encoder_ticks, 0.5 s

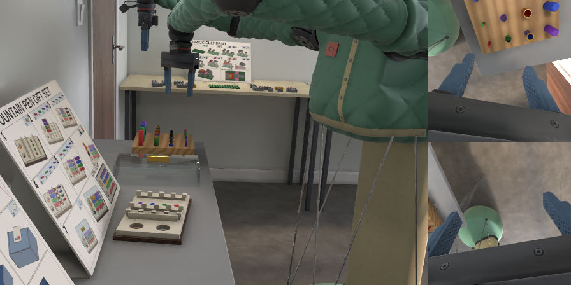R joints 126 93 -112 116 -86 103 -137, 551 -633 305, 0 0 -100, -34 -94 0, 110. L joints 99 1 -98 104 96 -80 144, 548 -279 194, 0 0 -100, 67 -74 0, 65. Torso joints 643. Camera 1089 1123 422, -42 -87 -25, -91 42 5
3479,3109,775,3366,1067,3218,493,110,3170,2062,932,3237,3139,1138,3691,65,643

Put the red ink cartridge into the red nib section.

3479,3109,775,3367,1067,3218,493,110,3132,2052,883,3259,3084,1177,3728,19,643
